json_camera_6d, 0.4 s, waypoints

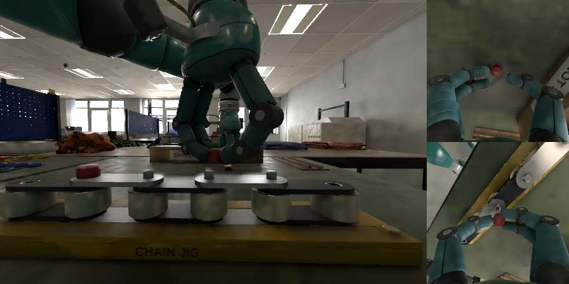R 5 21 162, 0 100 5, -69 -4 72, 11, tips 0 -15 130, 12 12 130, -12 13 130. L 44 62 441, -1 100 5, -24 -5 97, 26, tips 0 22 130, 12 -21 131, -12 -20 131. Base. Camera 102, 0 -100 -5
{"right": {"position": [0.005, 0.021, 0.162], "rotation": [-0.725, 0.039, -0.688, -0.689, -0.035, 0.724], "gripper": 0.011, "thumb": [0.000, -0.015, 0.130], "index": [0.012, 0.012, 0.130], "middle": [-0.012, 0.013, 0.130]}, "left": {"position": [0.044, 0.062, 0.441], "rotation": [-0.970, 0.004, -0.241, -0.241, -0.049, 0.969], "gripper": 0.026, "thumb": [0.000, 0.022, 0.130], "index": [0.012, -0.021, 0.131], "middle": [-0.012, -0.020, 0.131]}, "base": [0.000, 0.000, 0.000]}

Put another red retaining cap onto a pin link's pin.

{"right": {"position": [-0.003, 0.025, 0.152], "rotation": [-0.725, 0.033, -0.688, -0.689, -0.041, 0.724], "gripper": 0.000, "thumb": [0.000, -0.012, 0.128], "index": [0.012, 0.010, 0.129], "middle": [-0.012, 0.011, 0.129]}, "left": {"position": [0.044, 0.062, 0.441], "rotation": [-0.970, 0.005, -0.241, -0.241, -0.050, 0.969], "gripper": 0.026, "thumb": [0.000, 0.022, 0.130], "index": [0.012, -0.021, 0.131], "middle": [-0.012, -0.021, 0.131]}, "base": [0.000, 0.000, 0.000]}
